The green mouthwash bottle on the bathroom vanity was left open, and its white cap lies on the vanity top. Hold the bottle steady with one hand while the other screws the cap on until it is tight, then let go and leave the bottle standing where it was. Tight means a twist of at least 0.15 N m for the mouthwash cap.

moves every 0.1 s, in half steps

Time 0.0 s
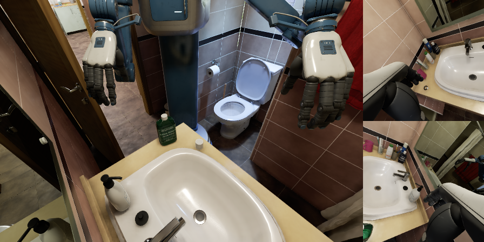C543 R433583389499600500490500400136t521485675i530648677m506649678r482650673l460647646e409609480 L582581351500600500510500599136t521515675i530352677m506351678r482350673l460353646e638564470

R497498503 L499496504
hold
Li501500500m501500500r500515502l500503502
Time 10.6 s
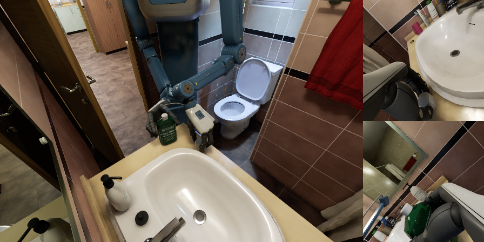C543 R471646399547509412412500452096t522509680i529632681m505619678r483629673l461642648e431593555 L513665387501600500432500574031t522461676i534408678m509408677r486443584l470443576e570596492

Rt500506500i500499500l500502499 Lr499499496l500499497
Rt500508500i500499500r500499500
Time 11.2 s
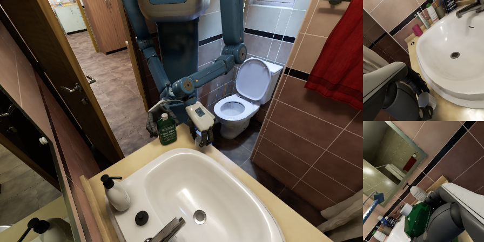C543 R471646399547509412412500452094t522509679i529630681m506619678r483626673l461644647e431593555 L513659387501600500434500575031t522461676i534408678m509408677r486440580l469441572e571596493

Ri500499500m500492499r500499500l500501499 L490406505500506500500r499498499e516494487
Rt499509500 L487396506500508500500e511494483
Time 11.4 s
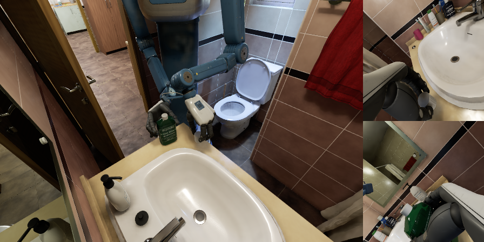C543 R471646399547508412412500452094t522509679i529630681m506618678r483626673l460645646e431593555 L512649387500600499436501576031t522461676i534408678m509408677r486440579l469441572e573595492

L481396505502508501500e502498479
Rl500501500 L474398507502508501500e491498473
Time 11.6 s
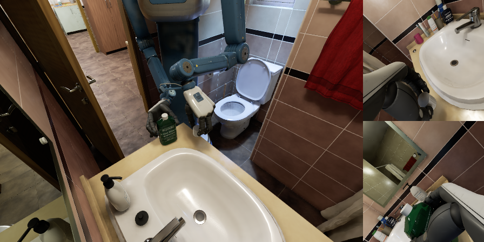C543 R471646399547508412412500452093t521509679i529629681m506618678r483626673l460646646e431593555 L510639388500600499438500578031t522461676i534408678m509408677r485439579l469441572e573595490

Rt500509500i500499500r500499500 L464400510500508500500e482500469
Rm500492499 L454406514501510498500e472500466
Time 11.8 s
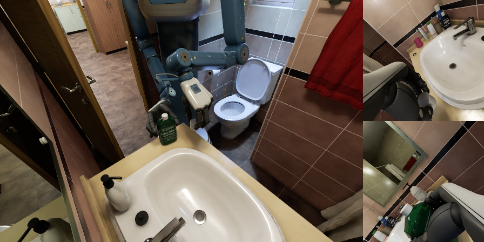C543 R471646399547508412412500452093t522509679i529629681m506618678r483625673l460647646e431593555 L507629389500600499440501580031t522461676i534408678m509408677r485439579l469441572e572595488

L444410517503510499500e461500463
Rt500510500m500491499r500499500 L433420519503508499500e450500464
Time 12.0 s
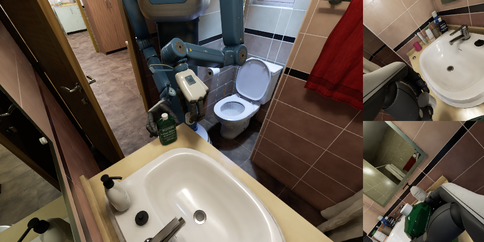C543 R471646399547508412412500452093t522509679i529628681m505618678r483625673l460646646e431593555 L501620391500600499443500582031t522461676i534408678m509408677r485439579l469441572e569595484

L422432524502508501500e441502464
Ri500500499 L412450528500508500500e434502470
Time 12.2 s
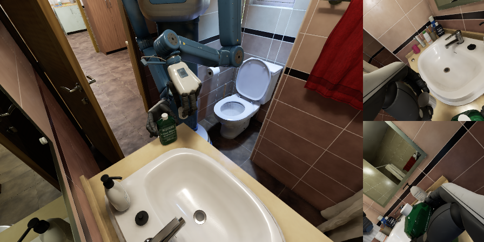C543 R471646399547508412412500452093t522509679i529628681m505618678r483625673l460646646e431593555 L493614393500600500445500584031t522461676i534408678m509408677r485439579l469441572e563595481

Rt499511500i500499499r500499500 L406466528500508500500e430502477
L408486527502508501500e433500485
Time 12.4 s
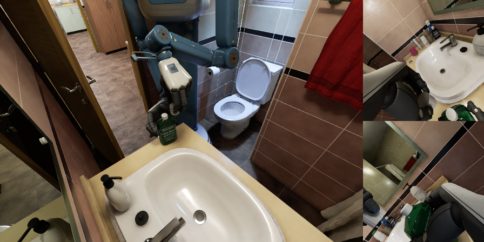C543 R471646399547509412412500452092t522509679i529627680m505618678r483624673l460646646e431593555 L483611396500600499447501585031t522461676i534408678m509408677r485439579l469441572e556595479

Rt499512500i500499500m501490499r500498500 L418502524502508501500
Ri500499500 L441510520500506500500
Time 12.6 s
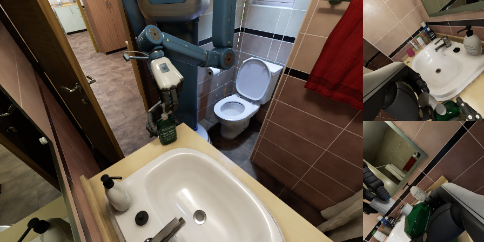C543 R471646399547508412412500452092t522509679i529627680m506618678r483623673l460646646e431593555 L475612398501600500450500586031t522461676i534408678m509408677r485439579l469441572e550595478

L463510513500504500500
Ri500499500m500489498 L484506509
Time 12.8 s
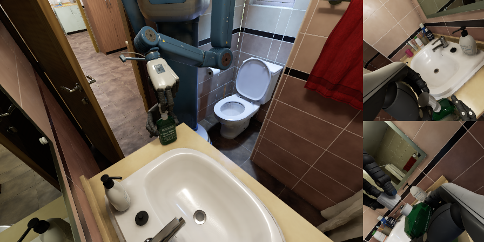C543 R471646399547508412412500452091t522509679i529626680m506618678r483623673l460646646e431593555 L472613399501600500450501587031t522461676i534408678m509408677r485439579l469441572e547596478

Rr500499500
hold
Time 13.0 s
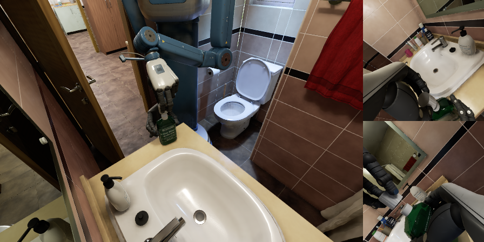C543 R471646399547509412412500452091t522509679i529626680m506617678r483622673l460646646e431593555 L472613399501600500451501587031t522461676i534408678m509408677r485439579l469441572e547596479

L502498501
hold
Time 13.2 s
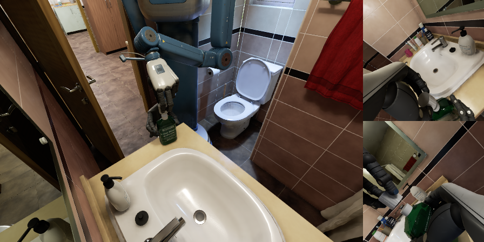C543 R471646399547509412412500452091t522509679i529626680m506617678r483622673l460646646e431593555 L472613399501600500451500587031t522461676i534408678m509408677r485439579l469441572e547596479

hold
L500508504
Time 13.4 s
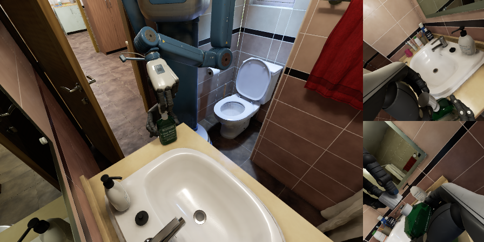C543 R471646399547508412412500452091t522509679i529626680m506617678r483622673l460646646e431593555 L472614399501600500451500587031t522461676i534408678m509408677r485439579l469441572e547596479

L500518504
L500528504
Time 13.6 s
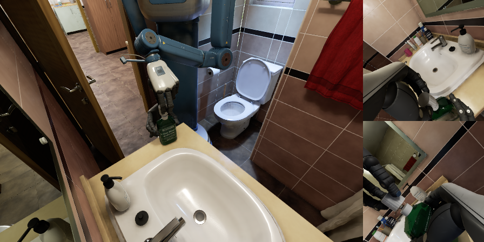C543 R471646399547508412412500452091t522509679i529626680m506617678r483622673l460646646e431593555 L472616399501600500451500587031t522461676i534408678m509408677r485439579l469441572e547596480

L501530503
L501528503
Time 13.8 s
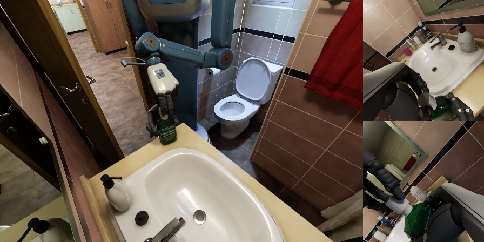C543 R471646399547509412412500452091t522509679i529626680m505617678r483622673l460646646e431593555 L472619399501600500451500587031t522461676i534408678m509408677r485439579l469441572e548596481

R499498502 L501522503e510500502
Rt499513499 L499514502
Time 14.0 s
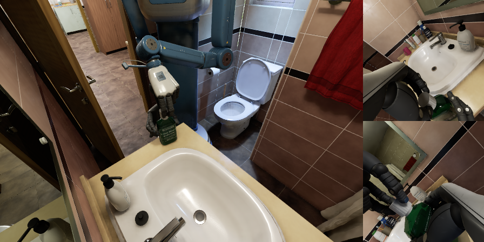C543 R471646399547509412412500452091t522509679i529626680m505617678r483622673l460646646e431593555 L472622399501600500451500587031t522461676i534408678m509408677r485439579l469441572e549596482

L499508502499504502500
Rr499499500 L499502502499520502500
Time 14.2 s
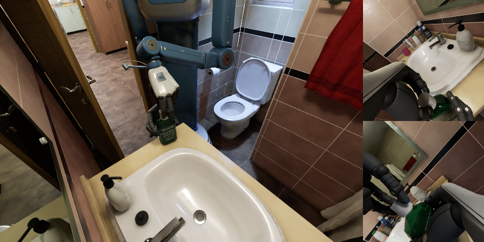C543 R471646399547508412412500452091t522509678i529626680m505617678r483622673l460646646e431593555 L472622399500600500452500588031t522461676i533409678m509409677r485439579l469441572e550596481

Rt498514499i500497499m501487498r499498500 L501504503500544500500
Rr500497500 L502504501500572500500e605484472
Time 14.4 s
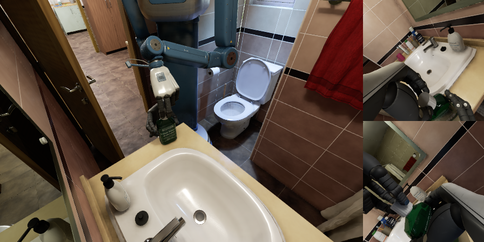C543 R471646399547508412412500452090t522509678i529624680m505617678r482621673l460646646e431593555 L472622399501600500469501595031t522461676i533409678m509409677r485439579l469441572e555596481

Rt498515500i500497500m501486498r500497500 L502504501502592501500
Rt498517500i500497500m501484498r500496500 L503504499501604503500e649456446
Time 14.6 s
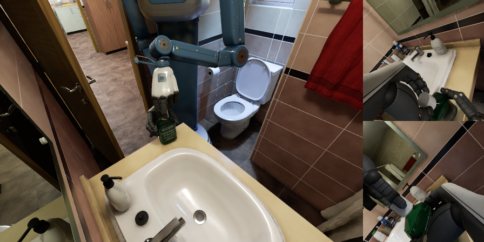C543 R471646399547508412412500453089t522509678i529623680m506617678r482619673l460646646e431593555 L472622399502600500503500600031t522461676i533409678m509409677r485439579l469441572e567593476

Rr500496500 L502504501501606503500
Rt498518499 L501504503500606504500e638426425
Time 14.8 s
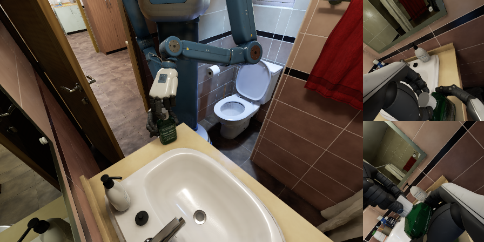C543 R471646399547509412412500453087t522509678i529621680m506616678r482618673l460646646e432593555 L472622399502600499540500592031t522461676i533409678m509409677r485439579l469441572e581588469

L501504503502604505500
L502504501502600505500
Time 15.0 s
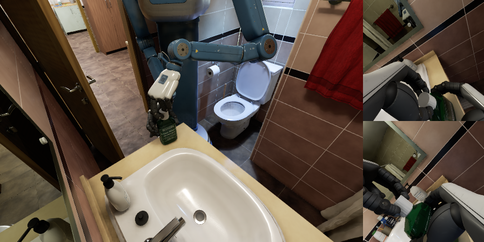C543 R471646399547509412412500453087t522509677i529620679m506616678r482617673l460646646e432593555 L472622399502600499570499571031t522461676i533409678m509409677r485439579l469441572e593580460

L502504501502594505500
L499504502505588504500
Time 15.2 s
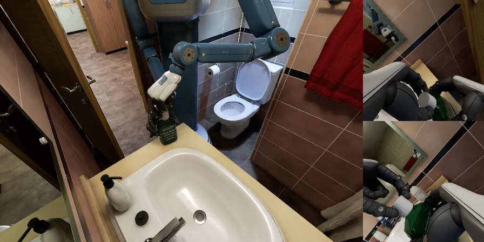C543 R471646399547509412412500453087t522509677i529620679m506616678r482617673l460646646e432593555 L472622399501600498589500545031t522461676i533409678m509409677r485439579l469441572e600571451

L499504502505582504500
L499504502503578503500t500478494m499509497
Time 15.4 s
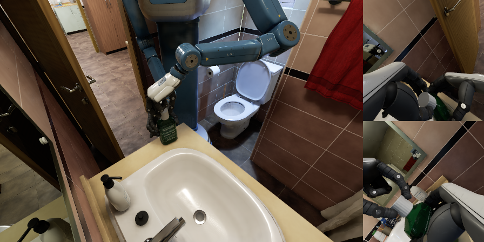C543 R471646399547509412412500453087t522509677i529620679m506616678r482617673l460646646e432593555 L472622399501600499598499518031t522461676i533409678m509409677r485439579l469441572e603563443

L500504500503578503500
L499504502504578501500
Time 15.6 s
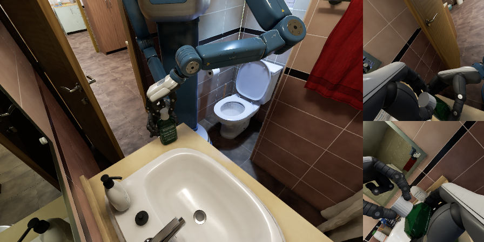C543 R472646399547509412412500453087t522509677i529620679m506616679r482617673l460646646e432593555 L472622399500600499600500491031t522461676i533409678m508409677r485439579l469441572e603557436

L499504502504580501500
Rt497519499i500499500m500484497r500497500 L499504502503584499500
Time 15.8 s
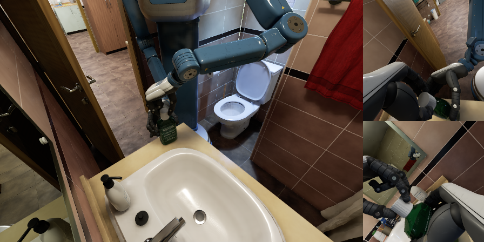C543 R471646399547509412412500453088t522509677i529620679m506616679r482617673l460646646e432593555 L472622399499600499593500463031t522461676i533409678m508409677r485439579l469441572e599554430

L497504501503590499500
L497504501503596499500
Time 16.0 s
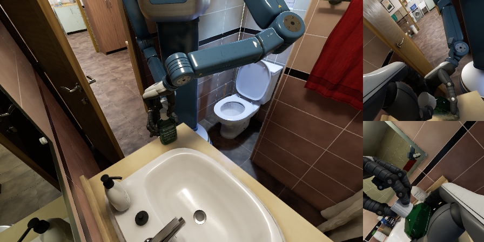C543 R471646399547509412412500453087t522509677i529620679m505615679r482617673l460646646e432593555 L472623400499600499576500436031t522461676i533409678m508409677r485439579l469441572e593551424

L498504499503602499500
L498502499501606496500
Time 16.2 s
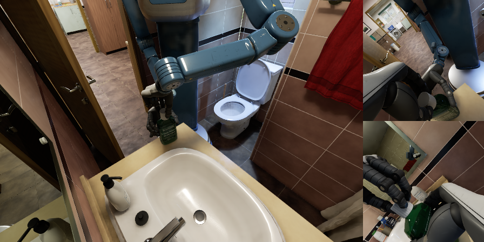C543 R471646399547509412412500453087t522509677i529620679m505615679r482617673l460646646e432593555 L472623400498600500549501413031t522461676i533409678m508409677r485439579l469441572e584549418

L497502501501606496500
L497502501500606496500
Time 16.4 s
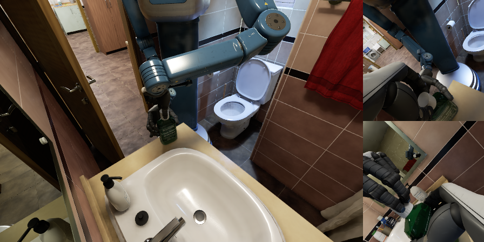C543 R471646399547509412412500453087t521508677i529620679m505615679r482617673l460646646e432593555 L472623400498600500514501401031t522461676i533409678m508409677r485439579l469441572e573547412

L497502501500606496500
L497502501500606496500
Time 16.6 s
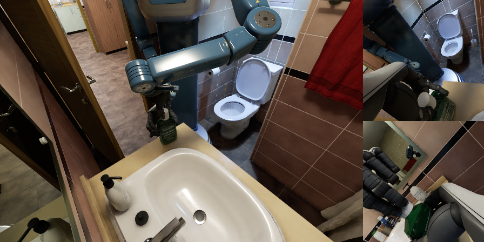C543 R471646399547508412412500453087t521509677i529620679m505615679r482617673l460646646e432593555 L472623400498600501476500403031t522461676i533409678m508409677r485439579l469441572e564544408

L498502499500606496500e408460467
L498502499497606497500
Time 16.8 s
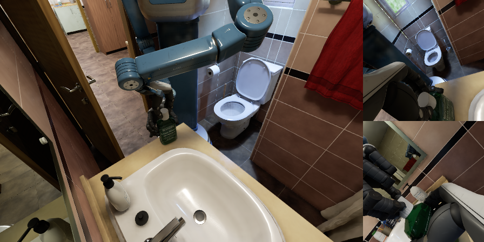C543 R471646399547508412412500453087t521509677i529620679m505615679r482617673l460646646e432593555 L472623400498600501443500418031t522461676i533409678m508409677r485439579l469441572e555541405

L498500499497602497500e432454472
L498500499497590497500e440432466
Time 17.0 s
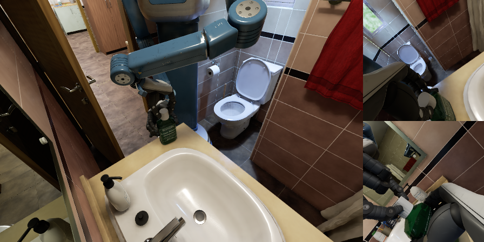C543 R471646399547508412412500453087t521509677i529620679m505615679r482617673l460646646e432593555 L472623400499600501418499443031t523461676i533409678m508410677r485439579l469441572e549536402

L498500499497574497500e442412461
L501500498499554497500t497479494e451414466
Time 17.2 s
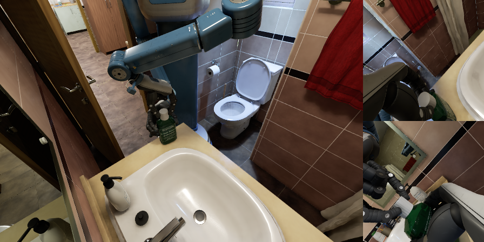C543 R471646399547508412412500453087t522509677i529620679m505615678r482617673l460646646e432593555 L472623400499600500407500464031t525461676i533408678m508410677r485439579l469441572e544527398

L500500500501536498500e462434477
L500500500501518498500t494479494i499512496m501506498
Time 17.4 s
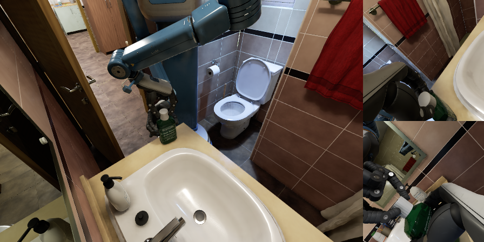C543 R471646399546509412412500453087t522509677i529620679m505615678r482617673l460646646e432592555 L472623400500600500404500473030t527461676i533408678m508411676r485439579l469441572e541520396

L500500500500508500500
L502502501500504500500t491479494i499513496
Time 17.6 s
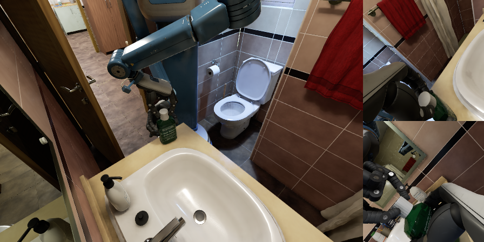C543 R471646399546509412411500454087t522509677i529620679m505615678r482616673l460646646e432592555 L472623400500600501404500474030t527461676i534408678m508411676r485439579l469441572e540519395

hold
Lt493484496i499510497m500504499
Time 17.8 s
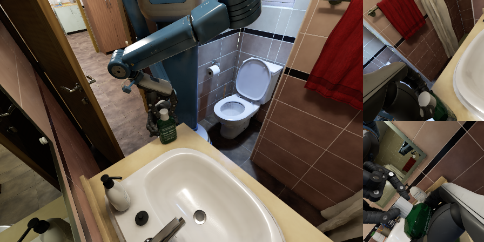C543 R471646399546509412411500454087t522509677i529620679m505615678r482616673l460646646e433592555 L472623399500600501404500474030t527461676i534408678m508411676r485439579l469441572e540519395

L499500502500498500500t498495499i500503499m500502500
L499500502500492500500t500501500i500499500m500499500
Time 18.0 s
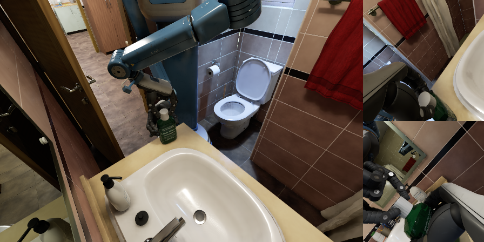C543 R471646399546509412411500454087t522509677i529620679m505615678r482616673l460646646e433592555 L472623400500600501404500471032t527462676i534407678m508410677r485439579l469441572e540519395

hold
L500500500t500501500i500499500m500499500
